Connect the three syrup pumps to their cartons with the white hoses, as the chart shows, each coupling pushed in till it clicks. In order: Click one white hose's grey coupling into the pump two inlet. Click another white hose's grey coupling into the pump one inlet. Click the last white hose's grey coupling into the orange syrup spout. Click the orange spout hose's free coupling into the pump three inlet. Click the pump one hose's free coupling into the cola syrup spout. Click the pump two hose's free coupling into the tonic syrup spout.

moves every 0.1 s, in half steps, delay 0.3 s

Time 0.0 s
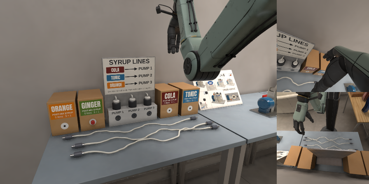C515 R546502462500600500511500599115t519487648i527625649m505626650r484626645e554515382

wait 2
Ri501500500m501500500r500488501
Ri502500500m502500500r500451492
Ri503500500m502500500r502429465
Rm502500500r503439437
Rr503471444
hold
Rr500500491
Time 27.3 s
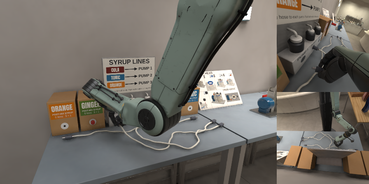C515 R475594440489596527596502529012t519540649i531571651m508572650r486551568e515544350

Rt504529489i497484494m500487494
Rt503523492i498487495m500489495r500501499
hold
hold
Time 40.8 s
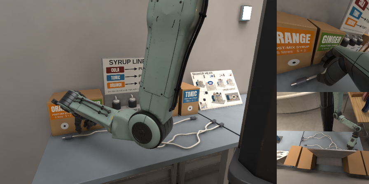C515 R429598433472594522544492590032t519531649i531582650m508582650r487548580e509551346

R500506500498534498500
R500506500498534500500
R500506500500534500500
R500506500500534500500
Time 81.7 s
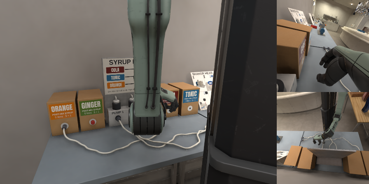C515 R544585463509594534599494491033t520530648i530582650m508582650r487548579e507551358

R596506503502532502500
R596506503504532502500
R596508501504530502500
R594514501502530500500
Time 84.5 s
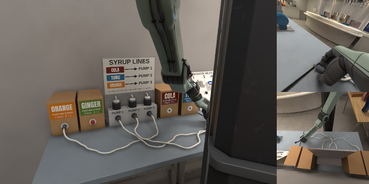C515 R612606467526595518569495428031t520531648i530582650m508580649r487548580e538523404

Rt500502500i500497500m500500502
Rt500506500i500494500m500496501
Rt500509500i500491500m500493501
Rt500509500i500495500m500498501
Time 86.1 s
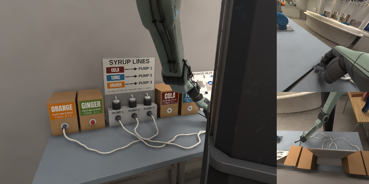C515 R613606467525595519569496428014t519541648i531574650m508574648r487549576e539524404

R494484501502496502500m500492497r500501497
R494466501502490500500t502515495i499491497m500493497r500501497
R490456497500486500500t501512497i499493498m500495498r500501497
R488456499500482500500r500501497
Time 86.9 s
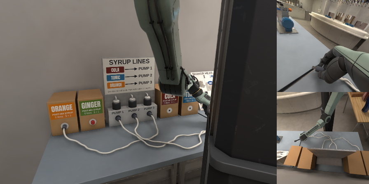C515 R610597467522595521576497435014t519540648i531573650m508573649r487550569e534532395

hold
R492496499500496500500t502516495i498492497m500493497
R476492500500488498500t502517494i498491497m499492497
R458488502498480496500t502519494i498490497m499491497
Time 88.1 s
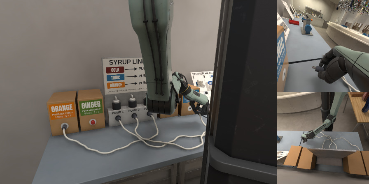C515 R589592468518595526594492466013t519540648i531573650m508572649r487552567e520544378

R432508501500468496500
R437510508500468498500
R442512514500470498500
R450514517500474496500
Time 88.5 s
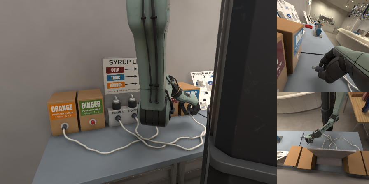C515 R574592467514595529599488491013t519541648i531573650m509572649r487552567e514549365

R464514519500480498500t503523492i498487496m499488496
R479510514500486500500
R491504507t502521493i499489496m499490496
Ri498488496m499489496
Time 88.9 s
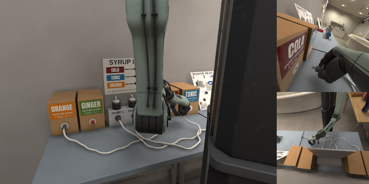C515 R561595469510594532598485513013t519541648i530573650m509572649r487552567e510551359

hold
hold
R497500508
R494498518502502500500
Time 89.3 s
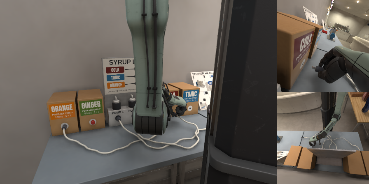C515 R558596471509594532597485519013t519540648i531572650m508572650r487552567e510551358

R493498525
R491500529500504500500
R491500529
R492500523
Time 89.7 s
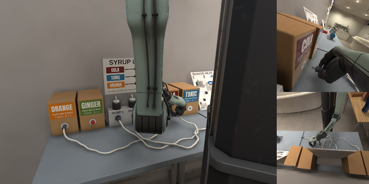C515 R557596473509594533597485518013t519540648i531572650m508572650r487552567e510550360

R494498518
R495498514
R497498512
R497500510
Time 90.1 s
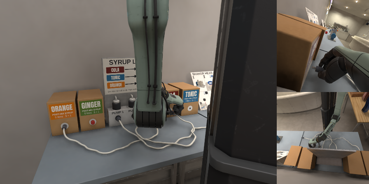C515 R555596479509594533597485516013t519540648i531572650m508572650r487552567e510549366

R497500506
hold
Rt504525491i498487495m499488494
Rt504528490i498486495m499486494
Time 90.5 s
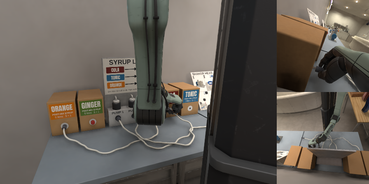C515 R554596482509594533597485516013t518540648i531572650m508572650r487552567e510548368

Rt505535485i497482493m499483492r500499501
R495500506t507543479i496478490m499479489
R493500511t507544479m498478489
R490500515t507544478i496477490
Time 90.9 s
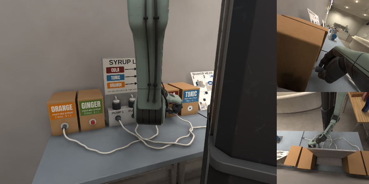C515 R554596482509594533597485516013t518540648i531572650m508572650r487552567e510548369

R488498519
R488500521
R488502519
R486502523
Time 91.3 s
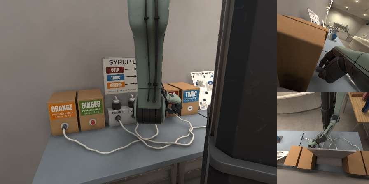C515 R554596483509594533597485516011t516541648i529571650m503571650r487551568e510548370

R486502525
R485502527
hold
R492504519
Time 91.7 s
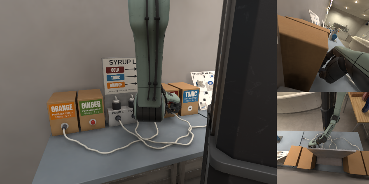C515 R552595484510594532598484516011t514542647i529571650m500572650r487551568e510547372

R501506512
R504506502
R506506497
R506506497
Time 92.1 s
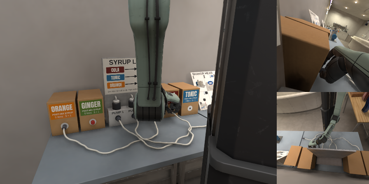C515 R552595485510594532598484515010t513542647i529572650m500572650r487551568e510547373

hold
R504504498
hold
hold
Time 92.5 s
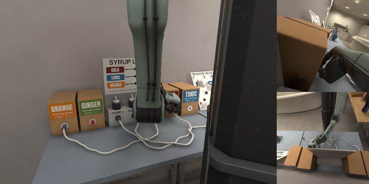C515 R553595484509594533597485517010t514542647i529571650m500572650r487551568e510548370

R504504496
R503504494
R500504498
R495502506
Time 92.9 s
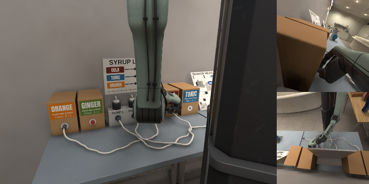C515 R553595484509594533597485517010t514542648i529571650m500572650r487551568e510548370

R488502515
R486502523500500500500
R483502527
R481502528
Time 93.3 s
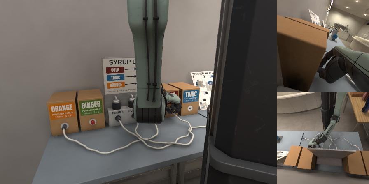C515 R553595484509594533597485517010t514542648i529571650m501572650r487551568e510548370

R481502528
R483502528
R492504523
R501506514
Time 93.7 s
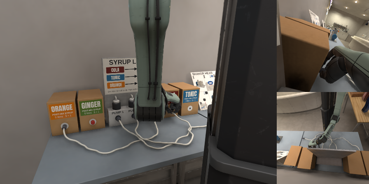C515 R552595485510594532598484515010t513543647i529572650m500573650r487551568e510547373

R506506503
R507506495
R507506493
hold
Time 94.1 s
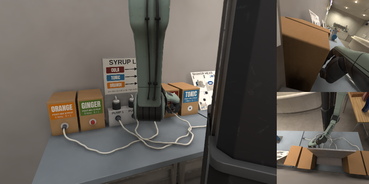C515 R552595485510594533598484516010t513543647i529572650m499573650r487551568e510547372

R506504497
hold
hold
hold
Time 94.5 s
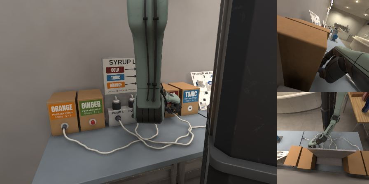C515 R553595484509594534597485517010t514543647i530572650m500573650r487551568e510548370

R498502502
R493500505
R491500511
R490502515
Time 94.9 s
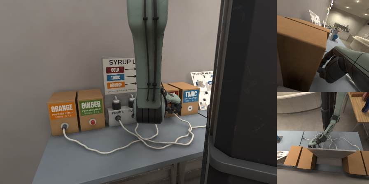C515 R553595484509594534597485517010t514543647i530571650m500573650r487551568e510548370

R490502517
R490502519
R488502521
R488502523
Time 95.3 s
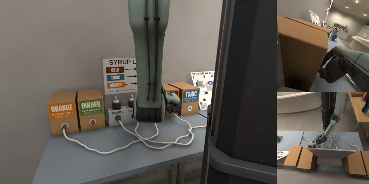C515 R552595484509594533597485516010t513543647i529572650m500573650r487551568e510547371

hold
hold
hold
R488502523
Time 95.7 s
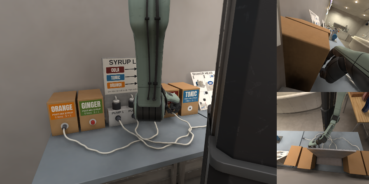C515 R552595485510594532598484516010t513543647i529572650m499573650r487551568e510547373

R485500527
R487500529
R487502531
hold
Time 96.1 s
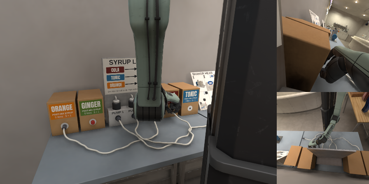C515 R552595485510594532598484515010t513544647i529572650m499573651r487551568e510547373

R486500521
hold
hold
R491500513
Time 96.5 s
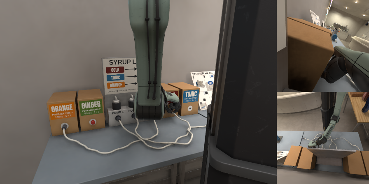C515 R552595486510594532598484516010t511544647i529572650m499574651r487551568e510546374

R493500505
R496502496
R499502490
R501502490
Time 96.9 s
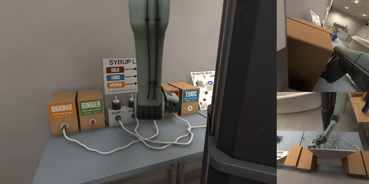C515 R552595486510594533597484516010t512544647i529572650m499574651r487551568e510547373

hold
hold
R498500496t510537483i498479492m506478489
R498500498t507518493i499491496m506488493r500498505
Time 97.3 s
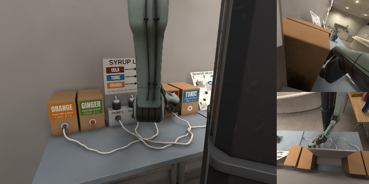C515 R552595486509594534597484517010t514544647i530572650m500573651r487551568e510547371

R498500500t505496500i500505499m506501497r500499506
Rt504487501i500509500m504508499r500497509
Rt503486501i500510500m502509499r500498508
Rt502488502m502508501r500499506
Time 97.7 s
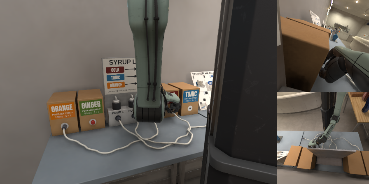C515 R552595485509594533597485517011t516543647i531572650m504574651r487550570e510547371

Rt500496501i500502500m502503500
R500498496m501500500
R503490488t500502500m500498500
R506482482500502500500
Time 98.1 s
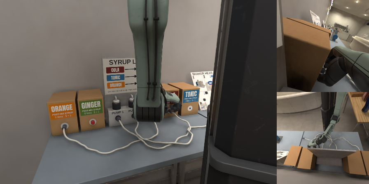C515 R552595486509594533597485517035t520529649i531582650m507583650r487548579e510547372

R508470483500506502500
R512460483502514502500
R521466474504522504500
R530476465503528506500
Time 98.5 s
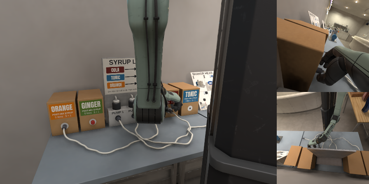C515 R553592483509594533598485516032t520530649i531582650m508582650r487548580e510548370

R534480461503532506500
R538480465503534506500
R541476472503534506500
R542472478503536508500
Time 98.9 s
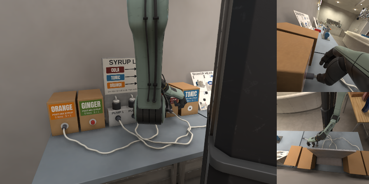C515 R558585477511593534599489498032t520530649i531582650m508582650r487548580e510548369

R544470482503536508500
R544468486503536508500
R545464490503536508500
R545464492503536506500
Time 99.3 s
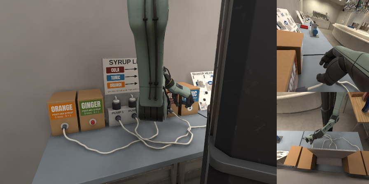C515 R567580471515593534596495471032t520530649i531582650m508582650r487548580e513547372

R547466491503536506500
R547468491503534506500
R545474488503534506500
R542480486504532504500
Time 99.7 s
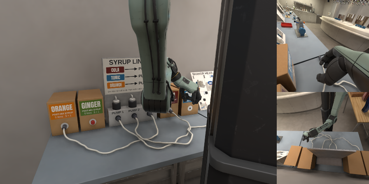C515 R577572468518593532584502446032t520530649i531582650m508582650r487548580e517543381

R535488487502524502500
R525494488502518502500
R513498493
hold
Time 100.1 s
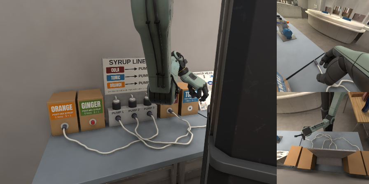C515 R587567466522593530569507428032t520530649i531582650m508582650r487548580e523538389

hold
hold
R500504500
R500516498e500516500
R500532498e500534500
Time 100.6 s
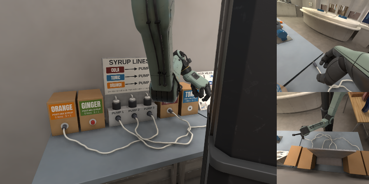C515 R590567465523593530564508424032t520530649i531582650m508582650r487548580e525537391

R500546500e500542500
R500550502e498542500
R500546500e500542500
R500540498e500542500
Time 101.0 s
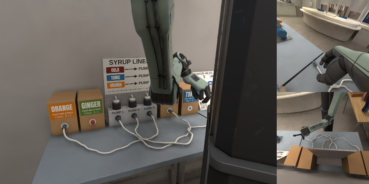C515 R590571465523593529564508424032t520530649i531582650m508582650r487548580e525540391

R500538498e500540500
R498536500e500538502
R498524500e502534504
hold
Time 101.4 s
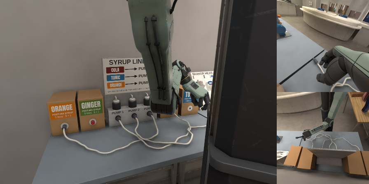C515 R590581465523593529564508424032t520530649i531582650m508582650r487548580e525550391

hold
hold
hold
hold
